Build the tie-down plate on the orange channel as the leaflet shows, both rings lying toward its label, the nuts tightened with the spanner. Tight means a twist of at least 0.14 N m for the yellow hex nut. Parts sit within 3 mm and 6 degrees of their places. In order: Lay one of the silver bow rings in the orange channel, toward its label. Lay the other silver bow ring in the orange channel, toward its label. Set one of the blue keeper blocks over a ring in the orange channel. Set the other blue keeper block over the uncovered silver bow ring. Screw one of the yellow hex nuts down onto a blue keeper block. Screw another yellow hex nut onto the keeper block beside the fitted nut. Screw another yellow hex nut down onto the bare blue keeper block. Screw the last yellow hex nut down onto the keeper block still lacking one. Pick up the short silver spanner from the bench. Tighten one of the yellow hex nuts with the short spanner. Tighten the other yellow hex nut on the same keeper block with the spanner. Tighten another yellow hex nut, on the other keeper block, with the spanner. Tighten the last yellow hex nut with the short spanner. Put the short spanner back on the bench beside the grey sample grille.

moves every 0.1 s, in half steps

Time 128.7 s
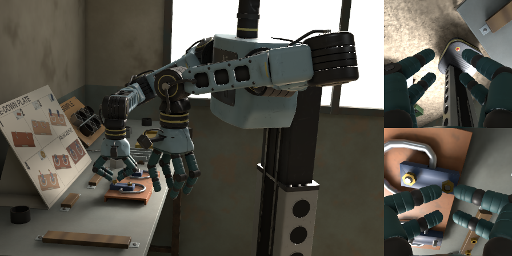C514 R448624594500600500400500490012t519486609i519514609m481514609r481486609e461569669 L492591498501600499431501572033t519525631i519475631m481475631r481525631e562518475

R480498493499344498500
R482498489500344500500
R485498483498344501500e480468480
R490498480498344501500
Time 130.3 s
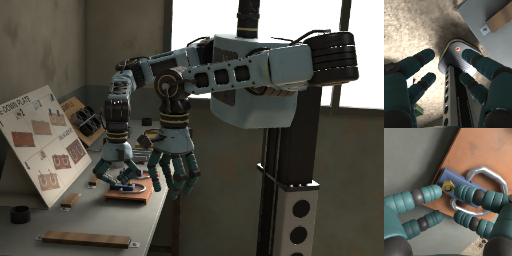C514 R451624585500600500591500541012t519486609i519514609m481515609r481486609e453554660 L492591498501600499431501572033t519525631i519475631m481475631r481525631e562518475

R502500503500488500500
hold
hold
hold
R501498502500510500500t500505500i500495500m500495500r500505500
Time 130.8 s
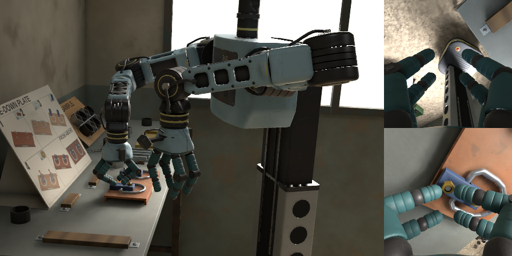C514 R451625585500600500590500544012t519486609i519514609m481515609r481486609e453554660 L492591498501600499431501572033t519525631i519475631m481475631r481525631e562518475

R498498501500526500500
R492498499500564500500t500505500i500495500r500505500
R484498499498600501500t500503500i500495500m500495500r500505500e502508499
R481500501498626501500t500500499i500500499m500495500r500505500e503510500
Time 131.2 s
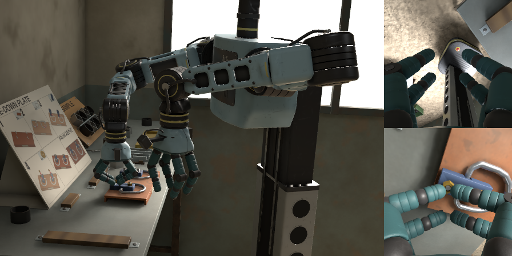C514 R450624585500600500599500516004t519490610i519510610m481510609r481491609e453555660 L492591498501600499431501572033t519525631i519475631m481475631r481525631e562518475

R481500504500636500500i500500499m500495500r500505500
R480500510500640500500t500502498i500498498m500500499r500500499
R482498513500642500500t500504498i500495497m500498497r500502497
R486500518500642500500t500506497i500492495m500496495r500504495
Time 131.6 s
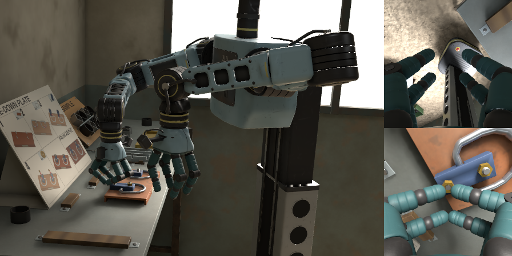C514 R446624585500600500581500441005t519490609i519511610m481507609r481493609e454558661 L492591498501600499431501572033t519525631i519475631m481475631r481525631e562518475

R488500521500642500500i500491495m500495496r500505496
R492500523500642500500i500492495e510516520
R496500525500640500500i500495497m500496498r500504498e508514521
R501500524500640500500t500502499
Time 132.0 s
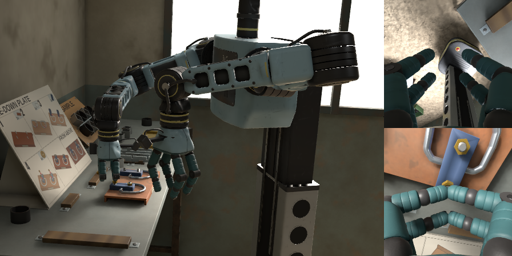C514 R444624589500600500512500401000t519494607i519506607m481506607r481494607e456561664 L492591498501600499431501572033t519525631i519475631m481475631r481525631e562518475

R505500524500642500500
R509500523500642500500m500495497r500505497
R514500522500642500500t500503499
R519500519500642500500t500501500i500497499m500497499r500503499
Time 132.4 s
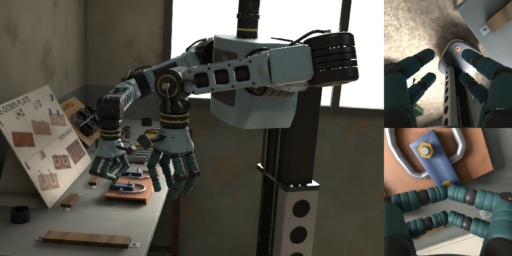C514 R445624592500600500436500423000t519494607i519506608m481506607r481494608e458565668 L492591498501600499431501572033t519525631i519475631m481475631r481525631e562518475

R521500515500642500500t500500501i500499500m500499500r500501500e515522514
R523500511500642500500i500499500m500500499r500500499
R519500506500612500500i500499499m500500499r500501499
R512500503500568500500t500501499m500498498
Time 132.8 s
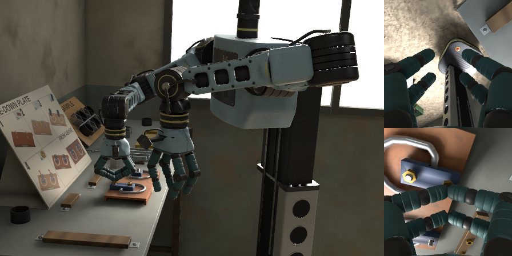C514 R449624594500600500400500491000t519493609i519506609m481507608r481494608e461569670 L492591498501600499431501572033t519525631i519475631m481475631r481525631e562518475

Rt500503498i500496497m500496497r500504497
Ri500494496m500494497r500505497
Rt500503498r500506497
Rt500503498
Rr500505497
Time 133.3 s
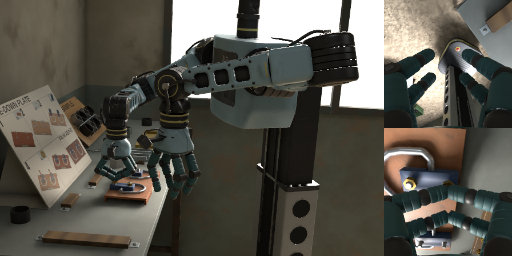C514 R449624594500600500400500504000t519494608i519506608m481506608r481494608e461570670 L492591498501600499431501572033t519525631i519475631m481475631r481525631e562518475

R500498503500492500500t500501499i500498498m500498498r500502498
R497498502500478500500t500496501i500503500m500503500r500496500
R491498502500440500500t500492501i500508501m500508501r500492501
R486498498500400500500i500508501r500492501
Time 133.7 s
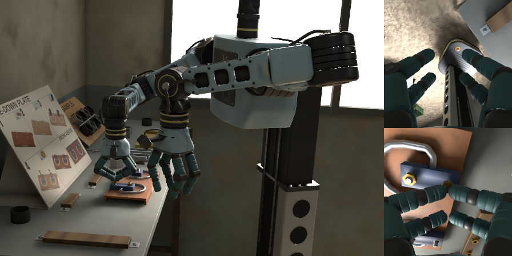C514 R449624594500600500400500491001t519491608i519508608m481509608r481491608e461569670 L492591498501600499431501572033t519525631i519475631m481475631r481525631e562518475

R482500493500370500500t500494501
R483500490500356500500
R483498487500352500500t500499500e480468483
R487498482498352501500
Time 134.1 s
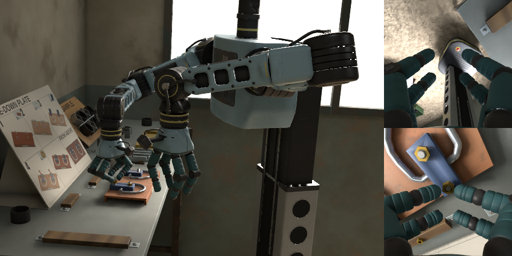C514 R445624592500600500444500417013t519485609i519514609m481514609r481486609e458565668 L492591498501600499431501572033t519525631i519475631m481475631r481525631e562518475

R491498482498352501500
R496498478500350500500
R502498479500350500500
R507498480500350500500
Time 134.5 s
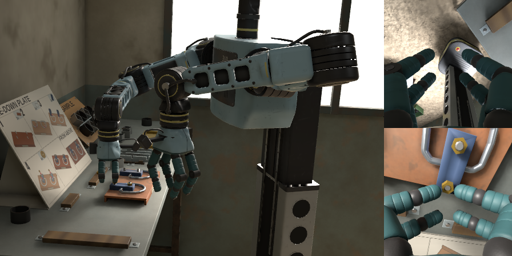C514 R445624588500600500526500403013t519485609i519515609m481514609r481486609e456561664 L492591498501600499431501572033t519525631i519475631m481475631r481525631e562518475

R511498482500352500500e489478478
R517500485500352500500e489474481
R521498487500352500500
R523498491500352500500
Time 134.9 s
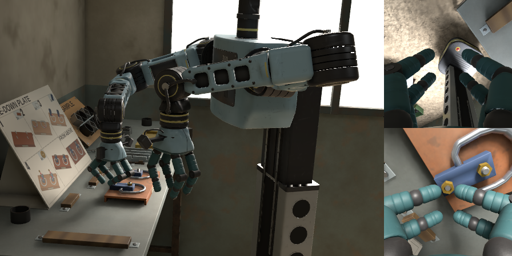C514 R447624585500600500590500456013t519485609i519515609m481514609r481486609e454557661 L492591498501600499431501572033t519525631i519475631m481475631r481525631e562518475

R525498497500352500500
R524500502500350500500
R525500507500350500500
R523500511499356498500
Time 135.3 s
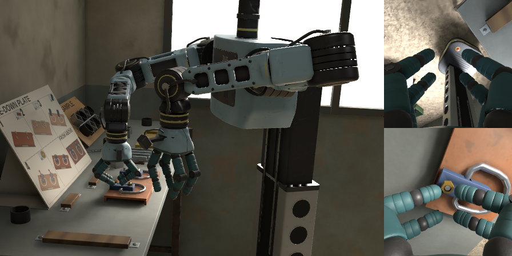C514 R450624585500600500596500529013t519485609i519515609m481514609r481486609e453555660 L492591498501600499431501572033t519525631i519475631m481475631r481525631e562518475

R517500510499394498500
hold
R504500505500478500500
hold
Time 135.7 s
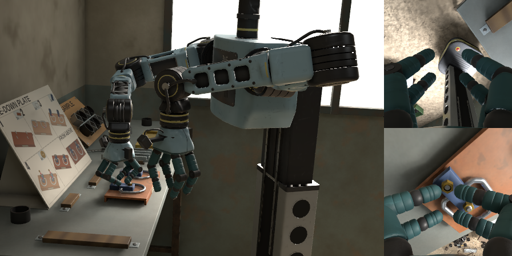C514 R452625586500600500572500569013t519485609i519515609m481514609r481486609e453553661 L492591498501600499431501572033t519525631i519475631m481475631r481525631e562518475

hold
hold
R500498500498510501500t500505500i500495500m500495500r500505500
R497498500498526501500
R492498496500566500500t500505500i500495500m500495500r500505500e500502493
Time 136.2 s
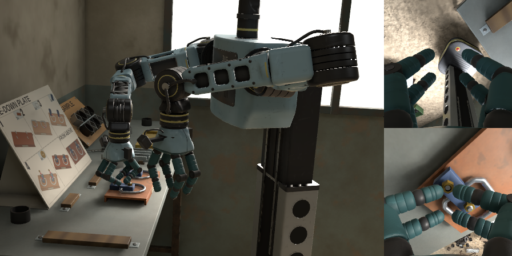C514 R452624586500600500575500566007t519489609i519512609m481511609r481488609e453554661 L492591498501600499431501572033t519525631i519475631m481475631r481525631e562518475

R486500495500606500500t500505500i500495500m500495500r500505500
R481500494500634500500t500501500i500495500m500495500r500505500
R479500498500646500500i500499499m500499500r500501500
R478502504500650500500t500502497i500496496m500499498r500502498
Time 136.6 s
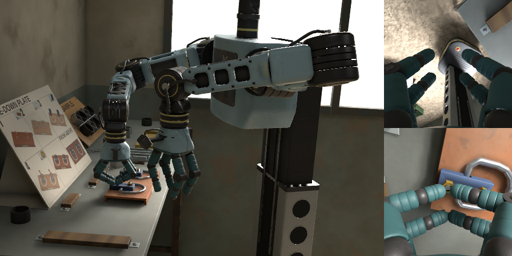C514 R449624584500600500600500505004t519490610i519510611m481507610r481493610e453555660 L492591498501600499431501572033t519525631i519475631m481475631r481525631e562518475

R477502509498652501500t500505496i500494495m500497496r500504496
R481500514498652501500i500493494m500495495r500505495e507514512
R483500517500652500500
R487500522500652500500m500496497
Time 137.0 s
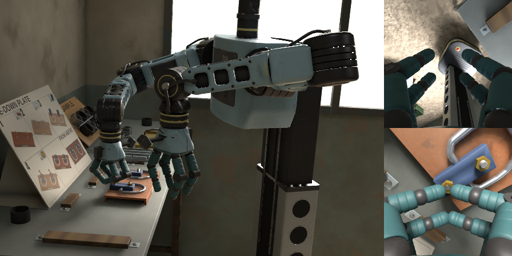C514 R446625586500600500568500426004t519490609i519510610m481506607r481494607e454558662 L492591498501600499431501572033t519525631i519475631m481475631r481525631e562518475

R491500524500650500500
R496500525500650500500
R502500526500650500500
R506500525500652500500e512520523
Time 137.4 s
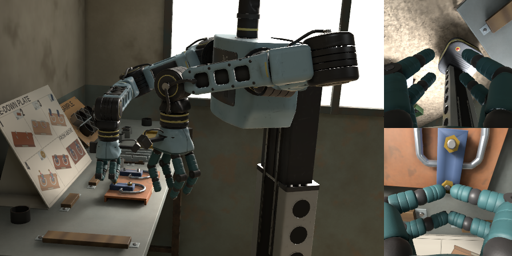C514 R444625590500600500488500401004t519490609i519510610m481506607r481494607e457562665 L492591498501600499431501572033t519525631i519475631m481475631r481525631e562518475

R512500523500652500500e514520522
R515500521500652500500e514522519
R520500517500652500500e516526515
R522500513500652500500e518528511
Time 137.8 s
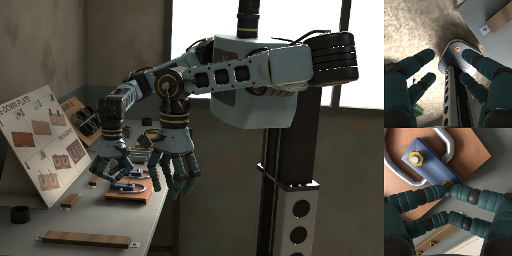C514 R446625593500600500422500437004t519490609i519510610m481506607r481494607e459566669 L492591498501600499431501572033t519525631i519475631m481475631r481525631e562518475

R525500507500652500500e519530506
R524500502500652500500
R525500497500652500500
R522500493500652500500
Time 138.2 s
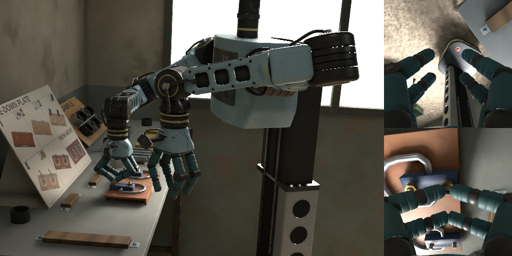C514 R450625593500600500405500530004t519490609i519510609m481506607r481494607e462571669 L492591498501600499431501572033t519525631i519475631m481475631r481525631e562518475

R520500490500644500500
R514500492500602500500
R508500497500556500500
hold
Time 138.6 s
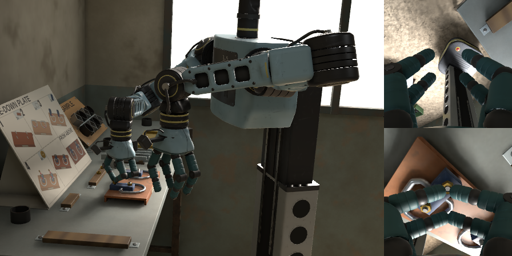C514 R453625592500600500442500582003t519490609i519509609m481506607r481494607e466577667 L492591498501600499431501572033t519525631i519475631m481475631r481525631e562518475

hold
hold
hold
R501498504500490500500t500503498i500497498m500498499r500502499e492492503
R499498506500474500500t500500501i500500501m500499500r500499500e491488504
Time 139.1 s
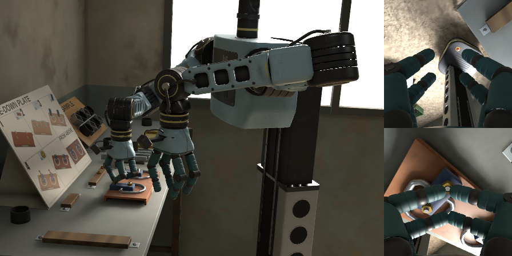C514 R453625592500600500443500582003t519490609i519509609m481506607r481494607e465577667 L492591498501600499431501572033t519525631i519475631m481475631r481525631e562518475

R494498509500434500500t500498500i500502500m500502500r500498500
R488498514500392500500t500495500i500505500m500504500r500496500
R482498513500362500500m500505500r500496500
R478498511499350498500m500505501r500495501
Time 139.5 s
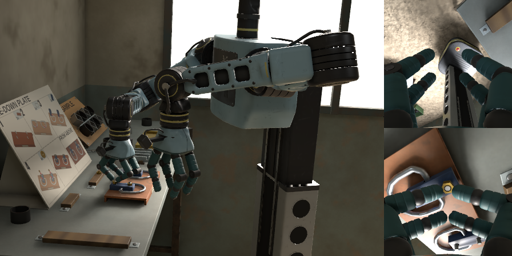C514 R451625593499600500410499544010t519486610i519513609m481509607r481491608e463573669 L492591498501600499431501572033t519525631i519475631m481475631r481525631e562518475

R476498505499346498500m500504501r500496501e476460505
R476498501500344500500m500503501r500497501e477460499
R478498494500344500500e477462492
R480498490500344500500m500502501
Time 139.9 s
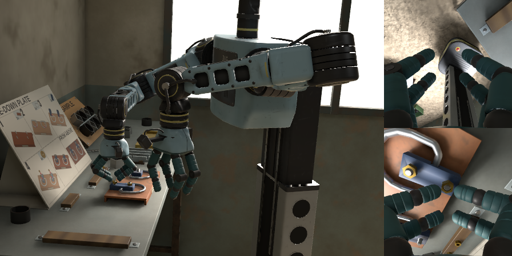C514 R447624593500600500405500468013t519485610i519514609m481513608r481487609e459566669 L492591498501600499431501572033t519525631i519475631m481475631r481525631e562518475

R484500485500344500500
R487500482500344500500r500499500
R493498480500344500500
R499498478500344500500
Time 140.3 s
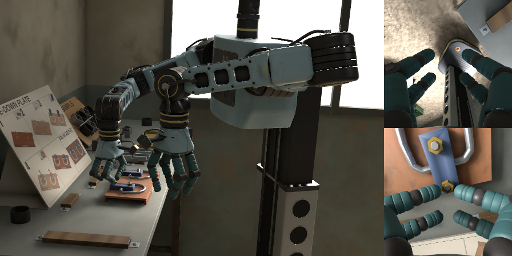C514 R444625590500600500476500403013t519485610i519514609m481514609r481486609e457562666 L492591498501600499431501572033t519525631i519475631m481475631r481525631e562518475

R503498478500344500500e485474473
R509498478500344500500e487474475
R513498481500346500500e489478478
R518498484500346500500e491480484
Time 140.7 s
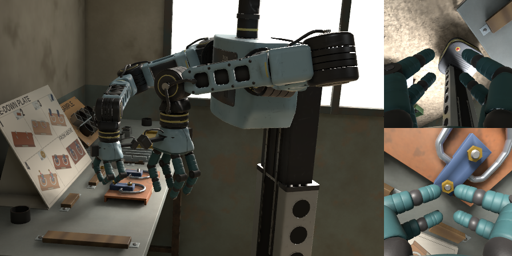C514 R445624586500600500561500421013t519485610i519514609m481514609r481486609e454559662 L492591498501600499431501572033t519525631i519475631m481475631r481525631e562518475

R522498489500344500500e492480486
R525500494500344500500e493480490
R527500500500344500500e494480495
R525500504500352500500e494482499
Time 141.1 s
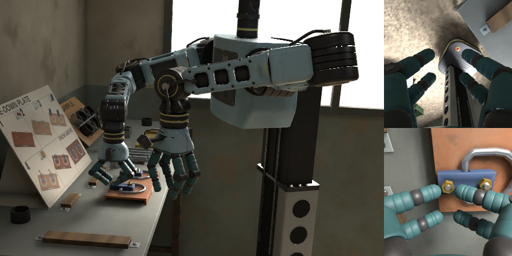C514 R449625584500600500600500498013t519485610i519514609m481514609r481486609e453555660 L492591498501600499431501572033t519525631i519475631m481475631r481525631e562518475

R518500504500394500500
hold
hold
hold
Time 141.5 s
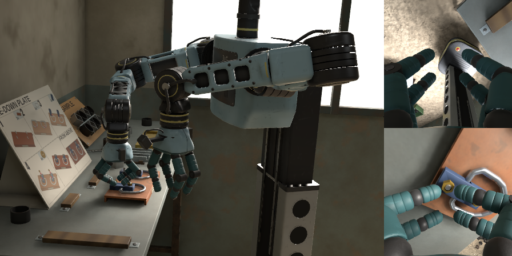C514 R451625585500600500590500543013t519485610i519514609m481514609r481486609e453554660 L492591498501600499431501572033t519525631i519475631m481475631r481525631e562518475

hold
hold
R500500503499510498500t500505499i500495500m500495500r500505500
R497500502499526498500
R491500502500566500500t500505500i500495500m500495500
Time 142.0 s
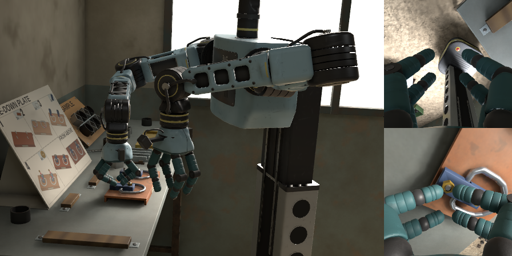C514 R451625585500600500592500539007t519489609i519512609m481511609r481489609e453554660 L492591498501600499431501572033t519525631i519475631m481475631r481525631e562518475

R483500500500608500500t500505500i500495500m500495500r500505500
R480500503500638500500t500503500i500499500m500495500r500505500
R478500507500650500500t500499500m500495500e505516504
R479500513500654500500t500502498i500498498m500499499r500500499e506516508
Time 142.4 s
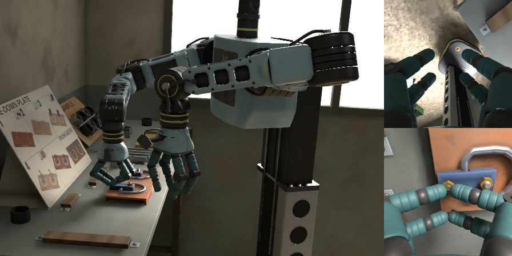C514 R448625585500600500596500472003t519491610i519510610m481507610r481493609e454557660 L492591498501600499431501572033t519525631i519475631m481475631r481525631e562518475

R482500516500656500500t500503498i500495497m500498497r500502498e507516512
R485500521500656500500t500505497i500493495m500496495r500504496e509518518
R489500523500656500500i500492495m500495496r500505496
R495500526500656500500
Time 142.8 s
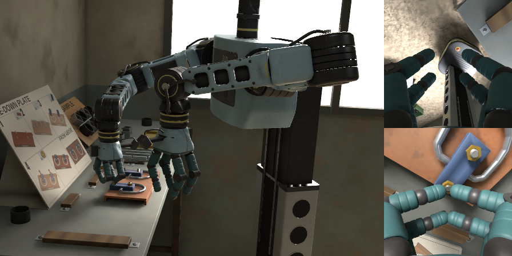C514 R445625587501600500538500407003t519491609i519510610m481506608r481494608e455560663 L492591498501600499431501572033t519525631i519475631m481475631r481525631e562518475

R500500527500656500500
R505500526500656500500
R511500525500656500500e514522522
R514500522500654500500e514522519
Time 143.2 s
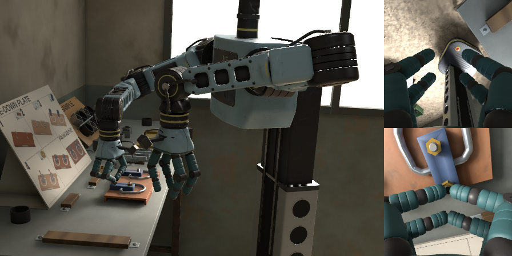C514 R445625591500600499451500413003t519491610i519510610m481506608r481494608e458564667 L492591498501600499431501572033t519525631i519475631m481475631r481525631e562518475

R519500519500654500500e516524515
R522500513502656499500e518528511
R524500509502656499500e520532507
R525500504500656500500e520534500
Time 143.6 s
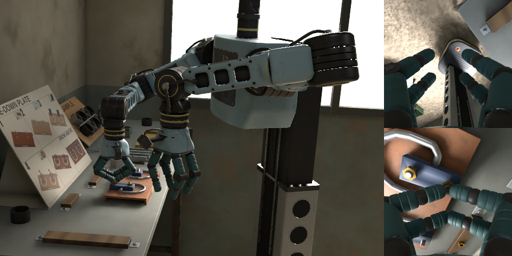C514 R448625594500600500401500484003t519490610i519510610m481506608r481494608e460568669 L492591498501600499431501572033t519525631i519475631m481475631r481525631e562518475

R524500499500656500500e522536496
R522500493500656500500e522538489
R520500490499648498500e521536485
R514500492500606500500
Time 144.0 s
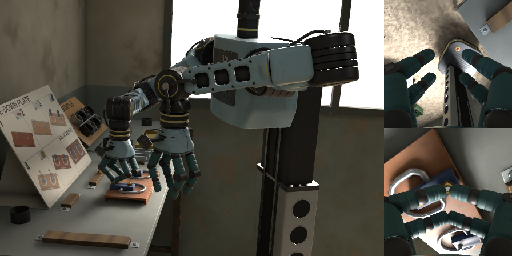C514 R452625593500600500418500558003t519490610i519509610m481506608r481494608e464574668 L492591498501600499431501572033t519525631i519475631m481475631r481525631e562518475

R508500497500558500500
hold
hold
R502500503
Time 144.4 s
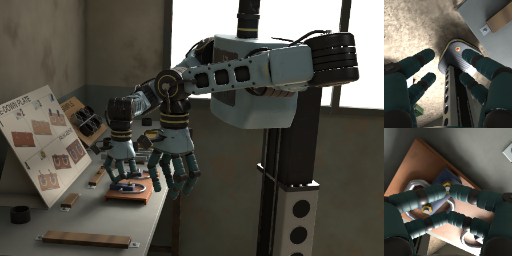C514 R453625592500600500444500583003t519490610i519509610m481506608r481494608e465576667 L492591498501600499431501572033t519525631i519475631m481475631r481525631e562518475

hold
R502500503500494500500t500503498i500496498m500498499r500502499
R501500504500486500500t500499500i500499500m500499500r500499500
R497500510500456500500t500498500i500502500m500502500r500498500
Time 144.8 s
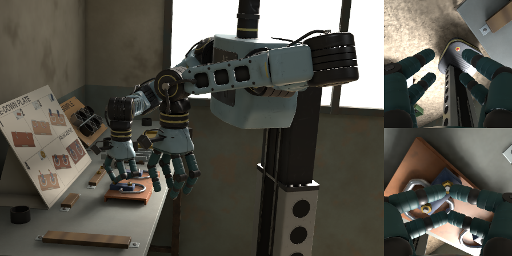C514 R453625592500600500440500580003t519490610i519509610m481506608r481493608e465576667 L492591498501600499431501572033t519525631i519475631m481475631r481525631e562518475

R491500512500412500500t500495500i500505500m500504500r500496500
R485498513500374500500t500495500i500506500m500505500r500496500
R479498513500354500500t500497500i500504500m500506500r500495500
R476498508499346498500r500496501e476460508
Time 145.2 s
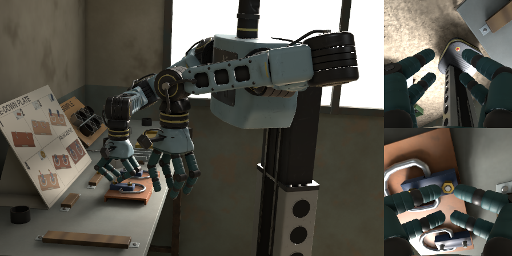C514 R450625594500600500403500524013t519485610i519514610m481511608r481488608e463572669 L492591498501600499431501572033t519525631i519475631m481475631r481525631e562518475

R475498503499344498500m500504501e477460502
R476498498500344500500t500500499i500500499e478462494
R480498493498344501500e480468490
R483498487498344501500e481470484
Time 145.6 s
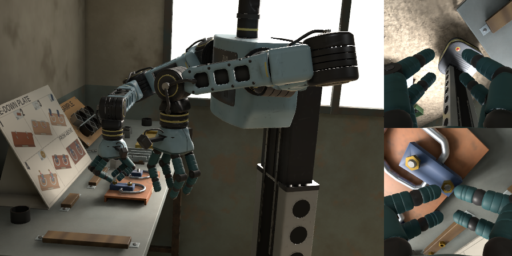C514 R446625593500600500421500439013t519485609i519514609m481514609r481486609e459566669 L492591498501600499431501572033t519525631i519475631m481475631r481525631e562518475

R485498483500344500500r500499500
R490498480500346500500
R495500479500346500500
R501500477500344500500
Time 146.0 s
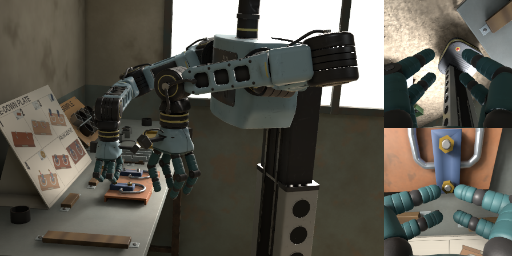C514 R444625589500600500498500400013t519485609i519514609m481514609r481486609e456562665 L492591498501600499431501572033t519525631i519475631m481475631r481525631e562518475

R506498478498344501500
R512498479498344501500e488476477
R517498483498344501500e487474479
R521498487500344500500
